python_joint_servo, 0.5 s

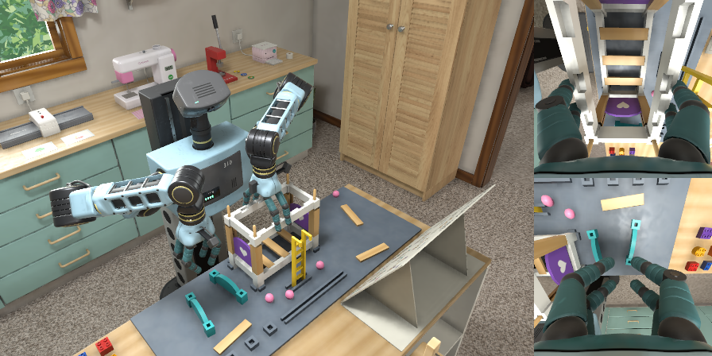R joints 147 54 -119 102 -56 103 -46, 411 -264 200, 0 -1 -100, -2 -100 1, 20, tips 19 -18 131, 19 18 131, -19 18 131, -19 -18 131. L joints 149 5 -117 86 -30 84 61, 383 -26 195, -1 0 -100, 100 -1 -1, 112, tips 19 69 129, 19 -69 129, -19 -69 129, -19 69 129. Torso joints 445. Base. Camera 1069 -591 923, -63 53 -57, 66 75 -4
right.servo_j([2.571, 0.947, -2.080, 1.777, -0.978, 1.802, -0.804])
right.gripper.move(0.020)
right.move_thumb(0.019, -0.018, 0.131)
right.move_index(0.019, 0.018, 0.131)
right.move_middle(-0.019, 0.018, 0.131)
right.move_ring(-0.019, -0.018, 0.131)
left.servo_j([2.600, 0.093, -2.050, 1.493, -0.515, 1.469, 1.065])
left.gripper.move(0.112)
left.move_thumb(0.019, 0.069, 0.129)
left.move_index(0.019, -0.069, 0.129)
left.move_middle(-0.019, -0.069, 0.129)
left.move_ring(-0.019, 0.069, 0.129)
torso.move(0.445)
base.move(0.000, 0.000, 0.000)

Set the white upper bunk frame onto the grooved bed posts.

right.move_index(0.019, 0.019, 0.131)
right.move_middle(-0.019, 0.019, 0.131)
right.move_ring(-0.019, -0.019, 0.131)
left.servo_j([2.596, 0.094, -2.053, 1.509, -0.521, 1.452, 1.070])
left.move_thumb(0.019, 0.071, 0.129)
left.move_index(0.019, -0.072, 0.128)
left.move_middle(-0.019, -0.072, 0.128)
left.move_ring(-0.019, 0.071, 0.128)
